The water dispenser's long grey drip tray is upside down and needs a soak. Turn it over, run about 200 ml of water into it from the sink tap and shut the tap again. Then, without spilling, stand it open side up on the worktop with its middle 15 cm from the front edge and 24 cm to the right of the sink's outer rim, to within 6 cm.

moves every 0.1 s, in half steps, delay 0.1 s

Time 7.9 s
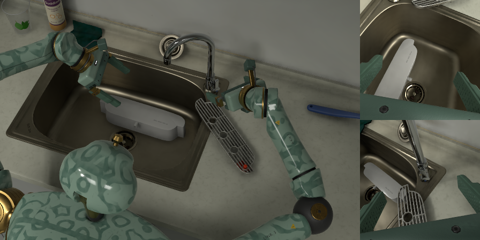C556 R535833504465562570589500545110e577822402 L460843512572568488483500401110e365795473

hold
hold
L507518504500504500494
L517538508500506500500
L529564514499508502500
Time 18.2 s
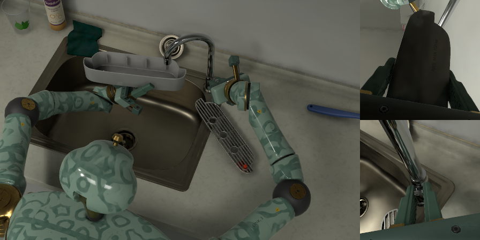C556 R527849522465561571589499545012e567828416 L481836520575434493509500600072e392835484

R495500497510500483500
R493500496514500475500
R490500495516498470500
R488500493516498470500
R488502493516498470500
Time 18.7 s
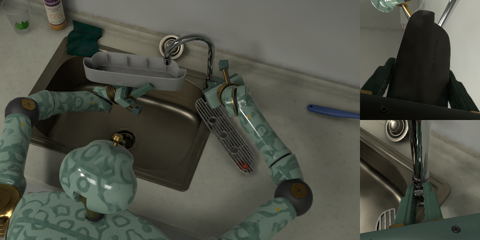C556 R526850522479559578587476542012e568826415 L481837520575434493509500600072e392835484

R488502493516496468500
R488504493514496469500
R488504493513496473500
R488504493508496483500
R490502495
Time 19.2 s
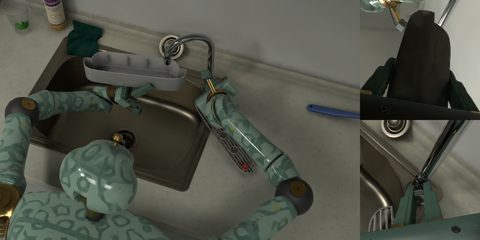C556 R525850521493553584579451538012e568826415 L481837520575434493509500600072e392835484

hold
hold
hold
hold
hold
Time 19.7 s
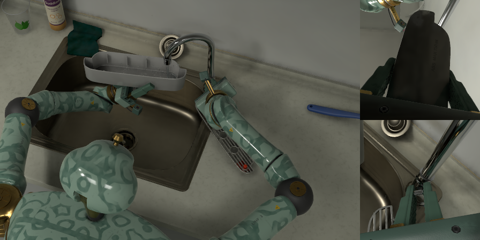C556 R525850521493553585578450538012e568826415 L482837520575434493509500600072e392835484

hold
hold
hold
hold
hold
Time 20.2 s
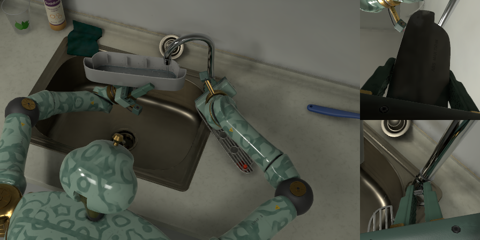C556 R525850521493553585578450538012e568826415 L481837520575434493509500600072e392835484

hold
hold
hold
hold
hold
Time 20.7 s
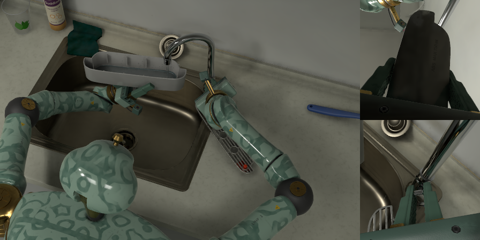C556 R525850521493553585578450538012e568826415 L481837520575434493509500600072e392835484

hold
hold
hold
hold
R492502494500498500500
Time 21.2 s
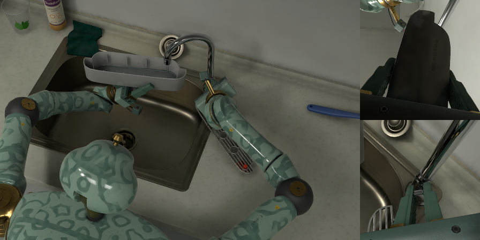C556 R525850521493553585578450538012e568826415 L481837520575434493509500600072e392835484

hold
hold
hold
hold
hold
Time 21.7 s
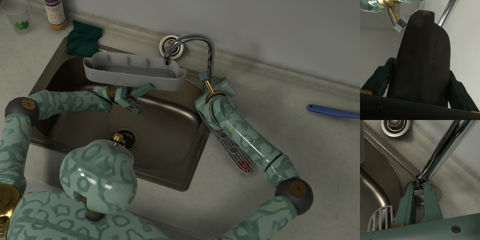C556 R525850521493553585578449537012e568826415 L481837520575434493509500600072e392835484

hold
hold
hold
hold
hold
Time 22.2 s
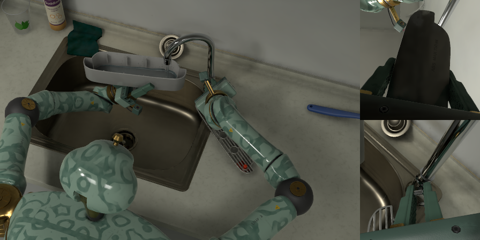C556 R525850521493553585578449537012e568826415 L481837520575434493509500600072e392835484

hold
hold
hold
hold
hold
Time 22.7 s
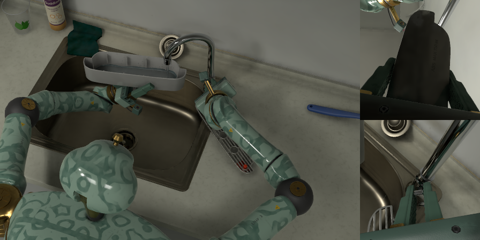C556 R525850521493553585578449537012e568826415 L481837520575434493509500600072e392835484

hold
hold
hold
hold
hold
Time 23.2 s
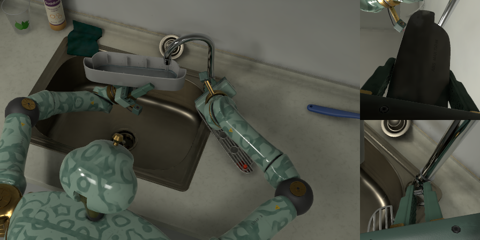C556 R525850521493552585578449537012e568826415 L481837520575434493509500600072e392835484

hold
hold
hold
hold
hold
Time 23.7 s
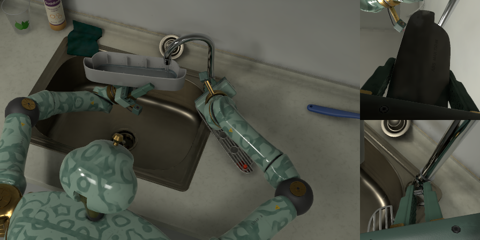C556 R525850521493552585578449537012e568826415 L481837520575434493509500600072e392835484

hold
hold
hold
hold
hold
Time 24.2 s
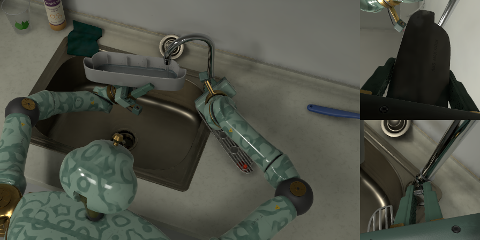C556 R525850521493552585578449537012e568826415 L481837520575434493509500600072e392835484

hold
hold
hold
hold
hold
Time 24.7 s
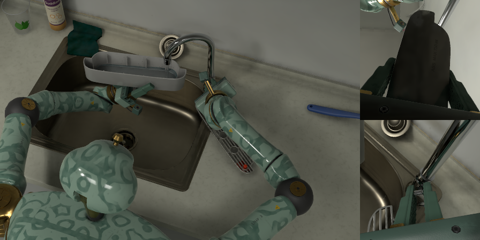C556 R525850521493552585578449537012e568826415 L481837520575434493509500600072e392835484

hold
hold
hold
hold
hold
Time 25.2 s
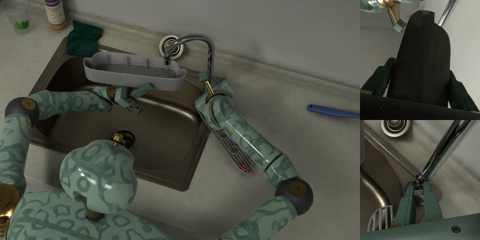C556 R525850521493552585578449537012e568826415 L481837520575434493509500600072e392835484

hold
hold
hold
hold
hold
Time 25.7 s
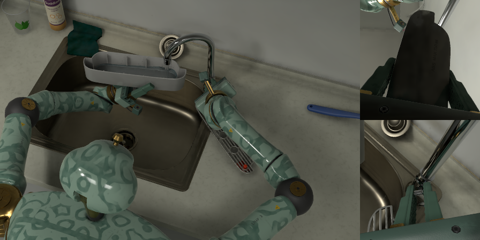C556 R525850521493552585578449537012e568826415 L481837520575434493509500600072e392835484

hold
hold
R493502496497498503500
R495500497490498515500
R499498498484498530500
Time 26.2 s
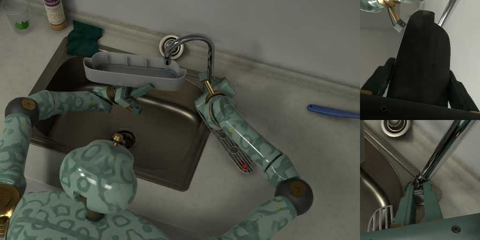C556 R525850521492554584579452538012e568826415 L481837520575434493509500600072e392835484

R502498499482498537500
R504498501482500537500
R504498501482500537500
R505500503479500535500
R505500503479500535500 L499496498
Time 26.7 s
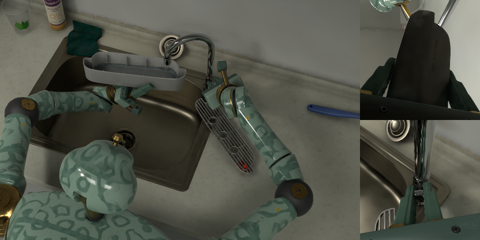C556 R527849522472560575588485544012e568827415 L481837520575434493509500600072e392835484

R507500502482500532500
R504500501490502522500
R502500501495502510500
hold
R500500500
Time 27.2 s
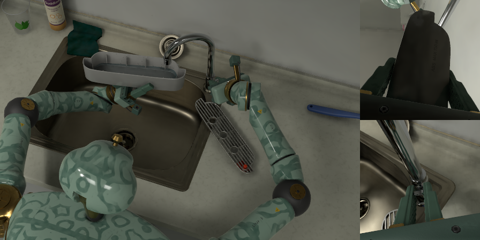C556 R527849522464561571590501545013e567828416 L481836520575434493509500600072e392835484

R500500500497500503523
R502500499
hold
R500494494
R502492491501500502504
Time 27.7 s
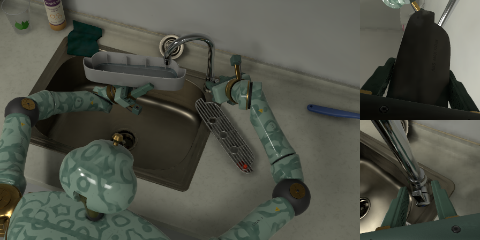C556 R528849522463561570589503545036e567828416 L481836520575434493509500600072e392835484

R509482481
R515468466500498500500
R508442450498492499500
R497422440497484497540 L501496496
R476412440499474496540 L499494482500504500500
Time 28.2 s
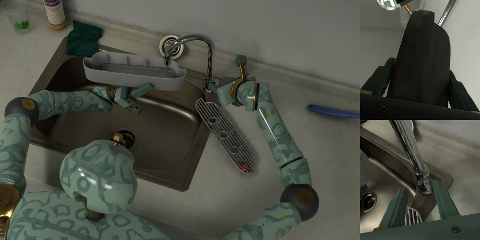C556 R529838513460562567587503549069e572823410 L481836520575434493509500600072e392835484

R459410445498466494535 L498492465499508498500
R441414448496462495500 L498488444499512496500
R429422448496462495500 L498486430499516496500e482488501
R418440447496462495500 L500480423501516496500e484484503
R408456448498462494500 L505478424501516496500e488484501
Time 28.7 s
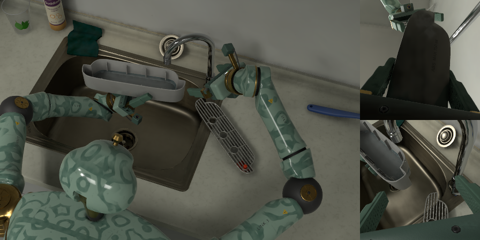C556 R514818499444566550567501574104e570812412 L481834506572432486520501598072e388833484

R400472450496464495500 L509476424501514496500e492486500
R396482451496466495500 L512474426499514498500
R396486449496468495500 L512470426499512498500
R399488452499470496500 L513470430501510498500
R417490459499474496500 L510476443501508498500
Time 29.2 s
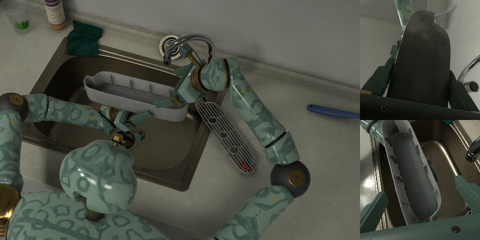C556 R487813487435570530542500591104e562807420 L484828487568430479530501595072e386830484

R439492470499482498500 L509482458500508500500
R468496484500490500500 L505490476500504500500
R490498493500496500500
hold
hold
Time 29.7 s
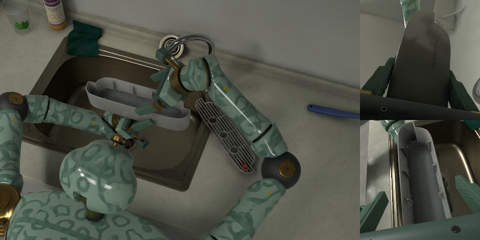C556 R479813484433571524534500594104e558806423 L485826481567429477533501594072e386830485

R492506502500500500496
R483516505
R473528508500502500500
R467536510
R464538513500502500500
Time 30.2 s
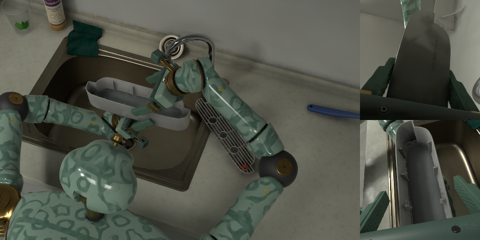C556 R475817485434571524534500594100e557807424 L485826482567429477533501594072e386830485

R466538512
R471530508500502500500
R478522504500502500460
R488510501500502500460
R494504502500500500460
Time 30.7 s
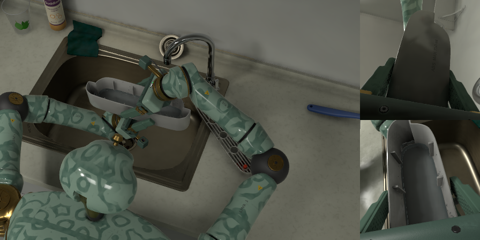C556 R468826488434571525536500593074e553812429 L485826481566429477533500594072e386830484

R498500499500500500490
R499498498500500500490
R499498498500500500490
hold
hold
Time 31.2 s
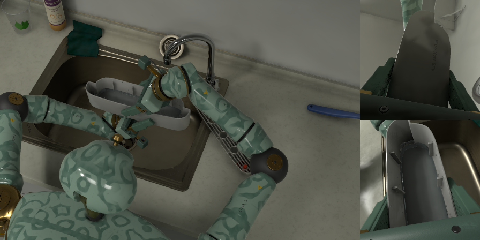C556 R468826488434571525536500593074e553812429 L485826482566429477533501594072e386830484

hold
L499496498501500502534
R499496498
L501496498
R499492498
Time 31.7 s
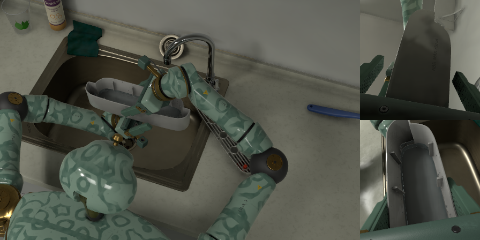C556 R468826488434571525536501593074e553812429 L485826482567429477533501594106e386829485

R503482497 L498502499e504496501
R509468495 L492506500
R522454489 L484508503
R535448486 L475508507
R561456474 L462510511502500501500
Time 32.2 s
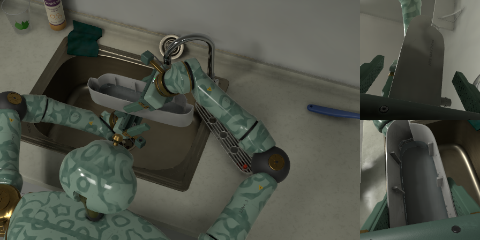C556 R472818487434571525536500593074e554807427 L482827483567429477533501594106e384829484

R581474462 L452508514504500507500
R590490451 L447502511504498513500
R590498445e567510430 L446494509506498519500
R587504439500498500500e564512425 L450490508507496523500e427464478
R584506438 L456488507509496524500e425470472
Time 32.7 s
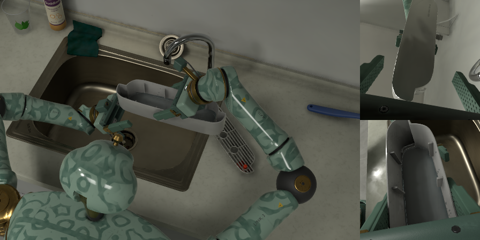C556 R494815474434570525536500593074e570809411 L469828486576440476531501595106e368823481

R583508434 L457488504509496524500e428474469
R583508434 L457488504510498526500e432476466
R583508434500498500500 L458488506508498527500e435478463
R583508436 L458488506509496524500e441482461
R583512436 L458488506509496524500e445486460
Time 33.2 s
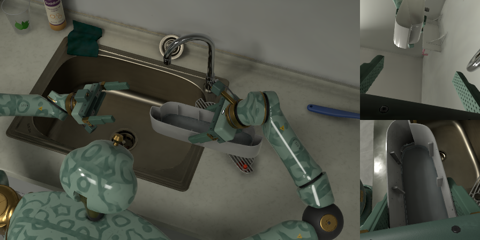C556 R516818458433570525535500594074e582814389 L458825488589462475527501596106e350817471

R583516436 L458488506509498524500e446488457
R583524441 L466490504506498521500e458492464
R581526443 L474492503504498513500
R580532445 L488496501502500508500
R581538449498498499500 L496498501
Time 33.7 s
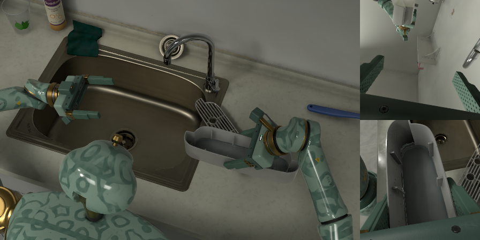C556 R537824442433570525534499594074e586818366 L450823489594477476525500597106e341815464

R579542450 L499500498500500500500
R575544451
R568550455 L499498498
R560556462
R544558473
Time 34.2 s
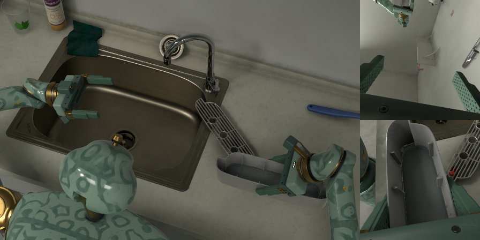C556 R555836431433570524534500594074e585821350 L450823489594477476525500597106e341815464

R528558481
R514558490
R503558495500500500500
R499548498
R499534498
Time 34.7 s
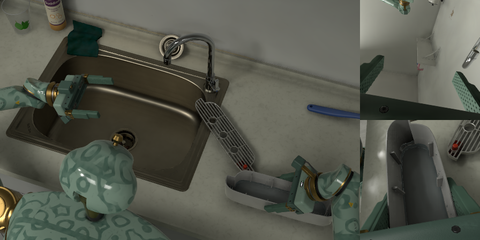C556 R559851428433570524534500594074e584822346 L450823489594477476525500597106e341815464

R499516498
hold
hold
hold
R499500498
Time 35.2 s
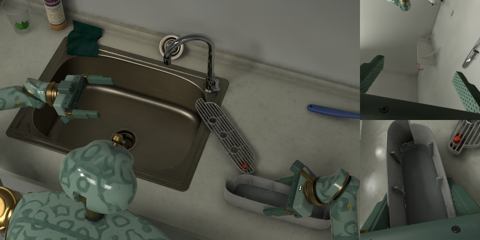C556 R559854428433570524534500594074e583823345 L450823489594477476525500597106e341815464

R499504498
R499508498
R499508498
R499508498
R499508498
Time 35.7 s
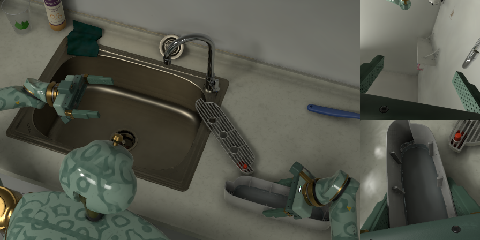C556 R559856428433570524534500594074e583823345 L450823489594477476525500597106e341815464

R499498498500500500500
hold
hold
hold
hold
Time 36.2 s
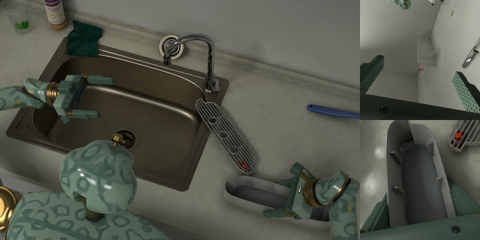C556 R559856428433570524533500594074e583823345 L450823489594477476525500597106e341815464

hold
R500498500499500498529
hold
R500496500
hold
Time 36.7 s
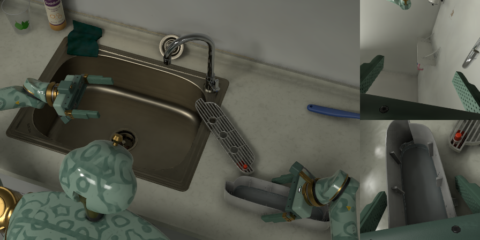C556 R559856428433571524534500594103e583823345 L450823489594477476525500597106e341815464

R501494498
R511482495
R522466491
R534446488
R544430485
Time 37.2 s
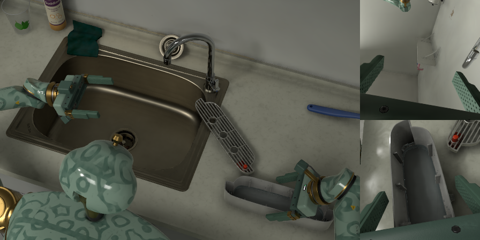C556 R563849427433571524534500594103e583822345 L450823489594477476525500597106e341815464

R546418485
R542412486
R532424489
R521444492500500500500
R509470495
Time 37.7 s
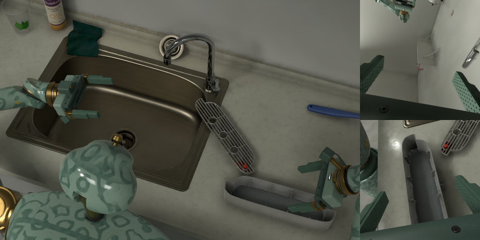C556 R573830423433570524534500594103e584821350 L450823489594477476525500597106e341815464

R504488499
R500498500
hold
hold
hold
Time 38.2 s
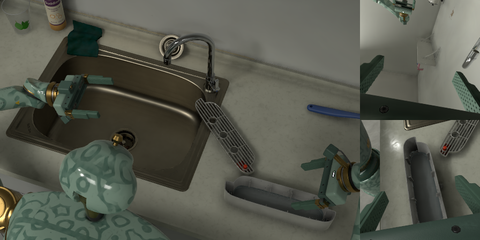C556 R573829423433570524534500594103e585821351 L450823489594477476525500597106e341815464

hold
hold
hold
hold
hold
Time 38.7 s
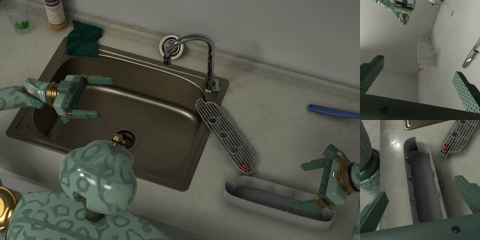C556 R573829423433570524534500594103e585821351 L450823489594477476525500597106e341815464

hold
hold
hold
hold
hold
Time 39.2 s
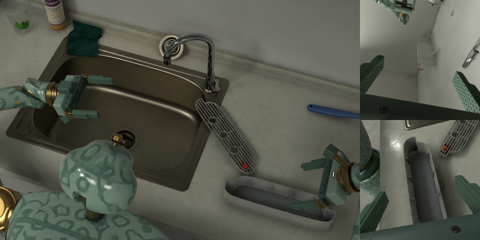C556 R573829423433570524534500594103e585821351 L450823489594477476525500597106e341815464

hold
hold
hold
hold
hold
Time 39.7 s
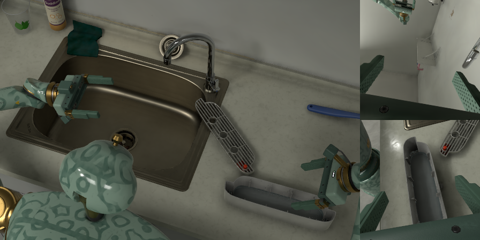C556 R573829423433570524534500594103e585821351 L450823489594477476525500597106e341815464

done
